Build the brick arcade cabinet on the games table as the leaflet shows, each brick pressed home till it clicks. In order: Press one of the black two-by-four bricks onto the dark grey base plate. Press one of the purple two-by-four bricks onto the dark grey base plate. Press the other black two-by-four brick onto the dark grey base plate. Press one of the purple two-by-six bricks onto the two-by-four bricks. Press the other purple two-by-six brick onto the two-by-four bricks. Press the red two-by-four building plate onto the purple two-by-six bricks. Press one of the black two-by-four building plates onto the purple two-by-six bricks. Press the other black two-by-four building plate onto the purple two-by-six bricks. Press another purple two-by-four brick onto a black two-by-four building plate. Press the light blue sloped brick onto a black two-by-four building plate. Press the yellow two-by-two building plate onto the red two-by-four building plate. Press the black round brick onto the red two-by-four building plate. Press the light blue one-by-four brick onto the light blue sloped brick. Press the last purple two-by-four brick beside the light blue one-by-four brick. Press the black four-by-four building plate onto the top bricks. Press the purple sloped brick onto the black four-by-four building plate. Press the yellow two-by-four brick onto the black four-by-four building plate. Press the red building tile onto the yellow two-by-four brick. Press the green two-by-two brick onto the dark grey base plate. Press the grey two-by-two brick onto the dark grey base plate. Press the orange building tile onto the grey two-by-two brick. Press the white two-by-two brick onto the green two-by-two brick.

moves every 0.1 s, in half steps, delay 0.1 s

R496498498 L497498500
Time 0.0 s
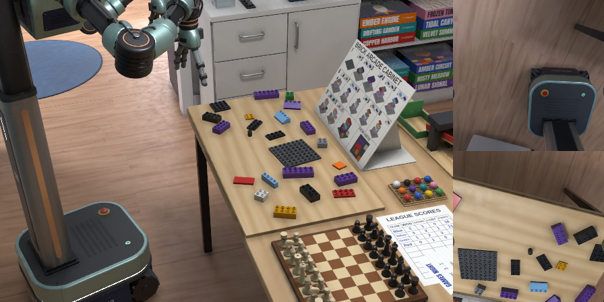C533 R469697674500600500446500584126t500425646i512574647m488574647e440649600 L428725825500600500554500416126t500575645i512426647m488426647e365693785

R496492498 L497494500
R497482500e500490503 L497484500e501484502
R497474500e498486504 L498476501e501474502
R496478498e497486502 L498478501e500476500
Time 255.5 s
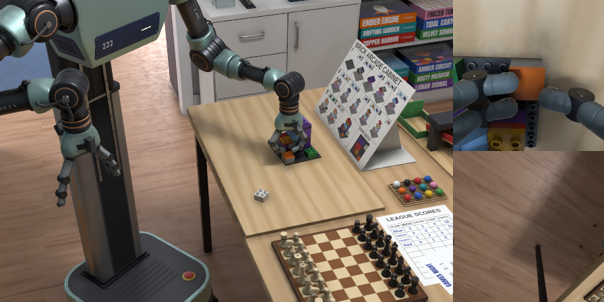C533 R419694525500600500563500578126t500425646i512574647m488574647e341646530 L542760656500600500404500472028t500523630i512478631m488478631e480696705

L480476462500532500500
L480476459500534500500
L482478458500534500500t500500499
L480482459500534500500
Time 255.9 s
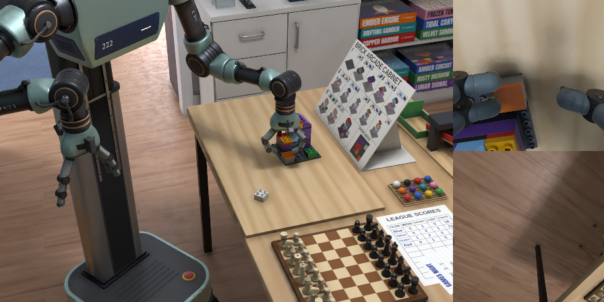C533 R419694525500600500563500578126t500425646i512574647m488574647e341646530 L538756648500600500400500495043t500531631i512471631m488471631e477698697

L481494464500528500500t500499499
L487508474500516500500
L492514486500508500500
L496508495
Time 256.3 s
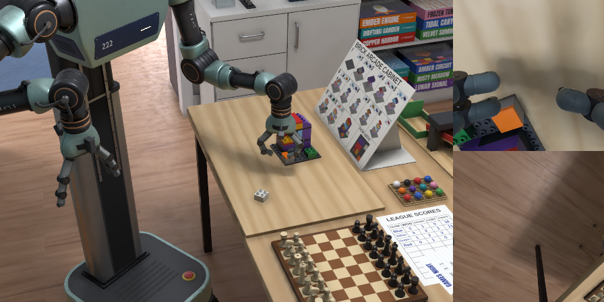C533 R419694525500600500563500578126t500425646i512574647m488574647e341646530 L535755640499600500401499512042t500530630i512471631m488471631e473700691

hold
hold
hold
B501496500
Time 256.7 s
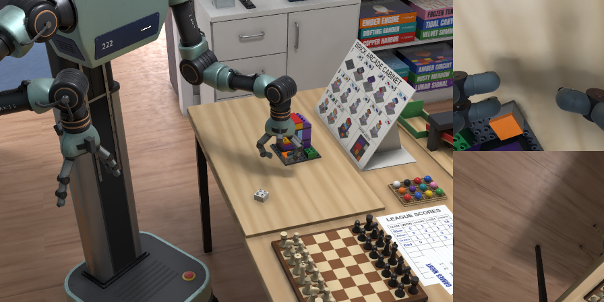C533 R419694525500600500563500578126t500425646i512574647m488574647e341646530 L534756640499600500401499512042t500530630i512471631m488471631e473700690

B502484500
B504471500
B505465500
B504472500
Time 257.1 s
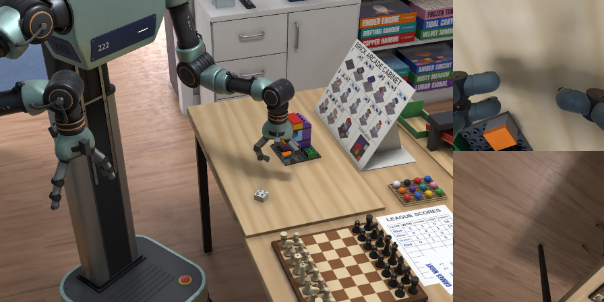C533 R415694517500600500563500578126t500425646i512574647m488574647e336646522 L530756632499600500401499512042t500530630i512471631m488471631e468700682

hold
hold
hold
hold
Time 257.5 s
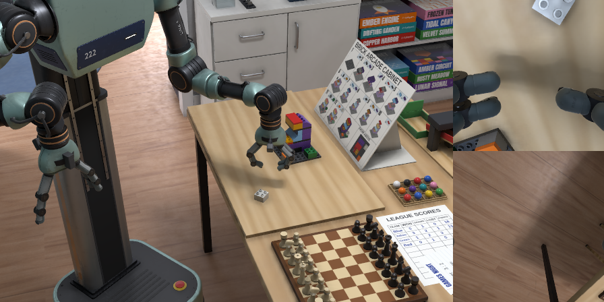C533 R413693514500600500563500578126t500425646i512574647m488574647e334647519 L528756629499600500401499512042t500530630i512471631m488471631e467700680

hold
hold
hold
hold
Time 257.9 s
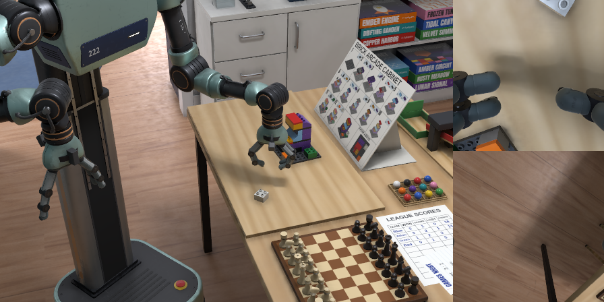C533 R412694513500600500563500578126t500425646i512574647m488574647e334646519 L528756629500600501401499512042t500530630i512471631m488471631e467700679

hold
hold
L500500500500502500500
L493502488500510500500
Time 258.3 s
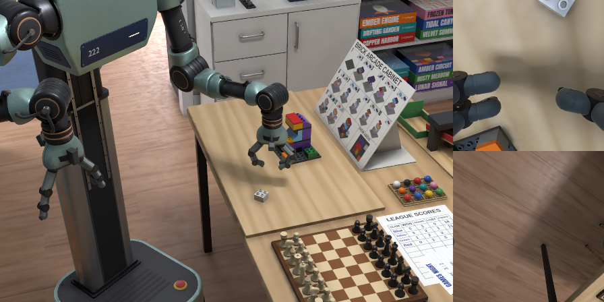C533 R413694514500600500563500578126t500425646i512574647m488574647e334646519 L528756629499600500401499513042t500530630i512471631m488471631e467700679

L486508473500518500500
L480512462500528500500
L477516455499536498500
L476516450499540498500
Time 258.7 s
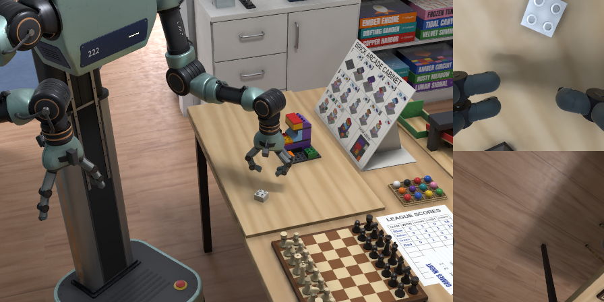C533 R413694514500600500563500578126t500425646i512574647m488574647e334646519 L524759621500600500405500532042t500530630i512471631m488471631e463701671

L476516450500536500500
L479514455500532500500
L481512464499528498500
L491506482499516498500
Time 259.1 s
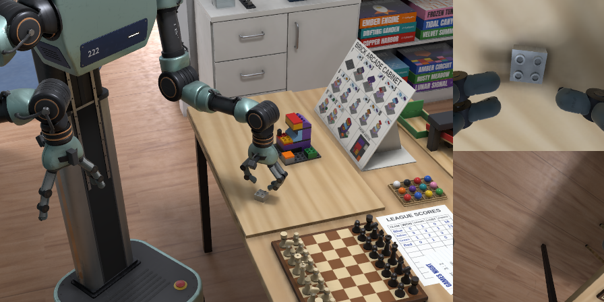C533 R413694514500600500563500578126t500425646i512574647m488574647e334646519 L520762612500600500415500553042t500530630i512471631m488471631e458700662

hold
hold
hold
hold
L500518503498500501500
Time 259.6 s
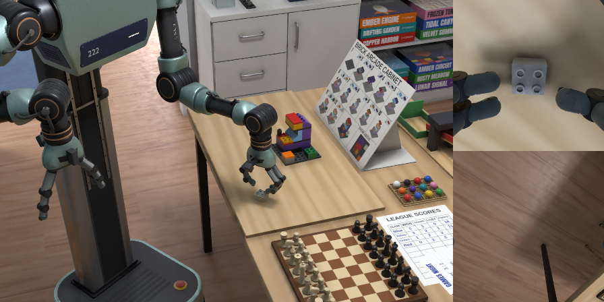C533 R413694514500600500563500578126t500425646i512574647m488574647e334646519 L519763611500600500417500555042t500530630i512471631m488471631e458700662

L500536503
L500538503
L498526501
L498514501
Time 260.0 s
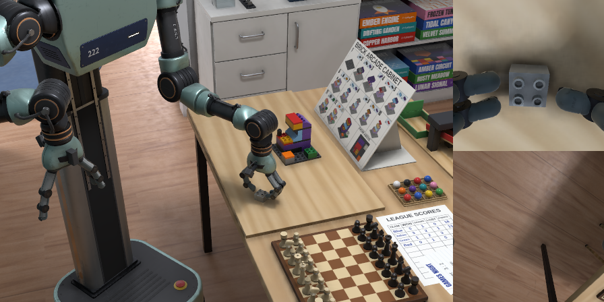C533 R413694514500600500563500578126t500425646i512574647m488574647e334646519 L519769611500600500417500555042t500530630i512471631m488471631e459700662

hold
hold
hold
Lt500495500i500505500m500505500
hold
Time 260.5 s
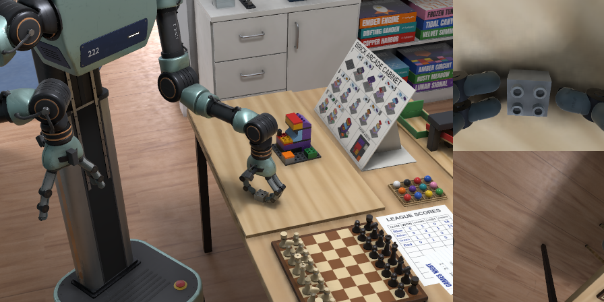C533 R413694514500600500563500578126t500425646i512574647m488574647e334646519 L519770611500600500417500555042t500530630i512471631m488471631e459700662

Li500505500m500505500
Lt500497500i500505500m500506500
Li500505500m500505500
Lt500498500i500505500m500505500
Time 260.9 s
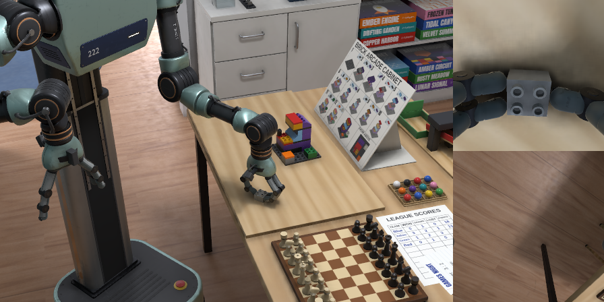C533 R413694514500600500563500578126t500425646i512574647m488574647e334646519 L519770611500600500417500555030t500525630i512477631m488477631e459700662

Lt500502499i500501499m500501499
Lt500496497i500504497m500505497
Lt500490495i500508496m500509496
Lt500485493i500511495m500511495
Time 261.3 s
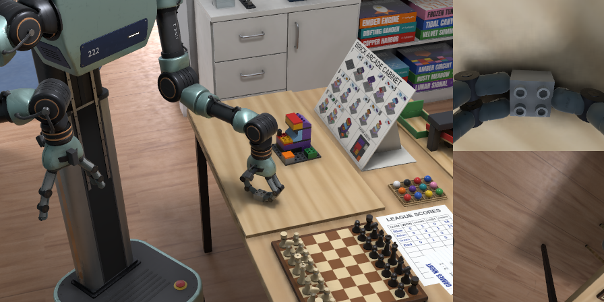C533 R413694514500600500563500578126t500425646i512574647m488574647e334646519 L519770611500600500417500555027t500524629i512480630m488480630e459700662

L500490503t500487494i500510496
L501476504t500486494i500512496m500512495
L510464512500496500500
L522454528500488500500
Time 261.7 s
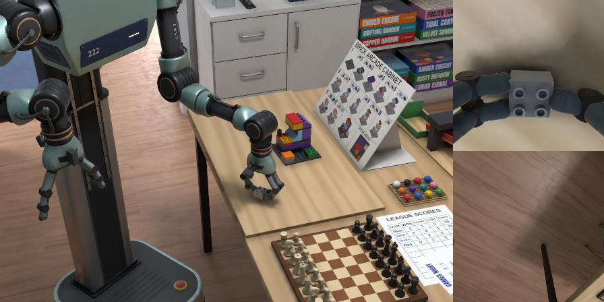C533 R412694514500600500563500578126t500425646i512574647m488574647e334646519 L520766612500600500416500555026t500523629i512480630m488480630e459700663

L536456548500478500500t500486493
L548468564500468500500
L556482573500464500500
L558490576500462500500
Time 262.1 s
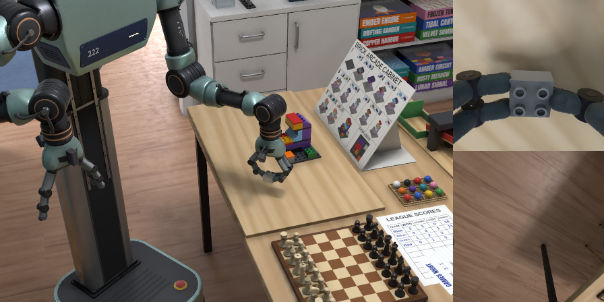C533 R413694514500600500563500578126t500425646i512574647m488574647e334646519 L529759623500600500407500536026t500523629i512480630m488480630e467700674

L560494578500462500500
L560496578500462500500
L560494578500462500500
L560494578500462500500
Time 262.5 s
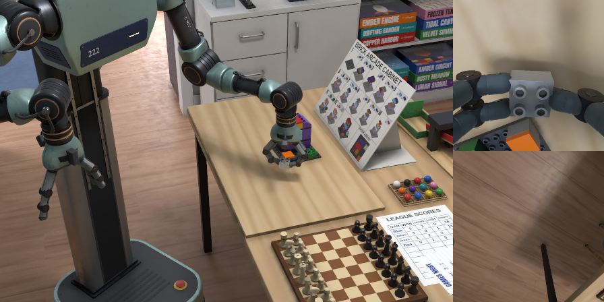C533 R413694514500600500563500578126t500425646i512574647m488574647e334646519 L542758640500600500400500509026t500523629i512480630m488480630e478696688

L557496575500464500500
L560496578500462500500
L557496575499462498500
L551500570499466498500
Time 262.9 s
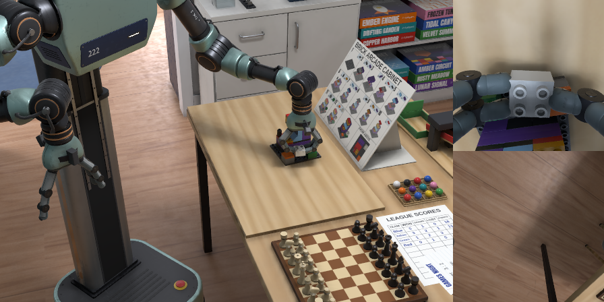C533 R413694514500600500563500578126t500425646i512574647m488574647e334646519 L554758655500600500402500481026t500523629i512480630m488480630e488689698

L543504560500472500500
L532508543500480500500
L519508523
L506504511502496499500
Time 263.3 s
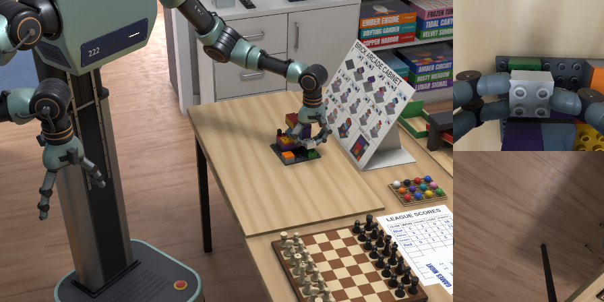C533 R413694514500600500563500578126t500425646i512574647m488574647e334646519 L562760665500600499406499467026t500523629i512480630m488480630e492685701

hold
L498498501
hold
L498502501497500500500
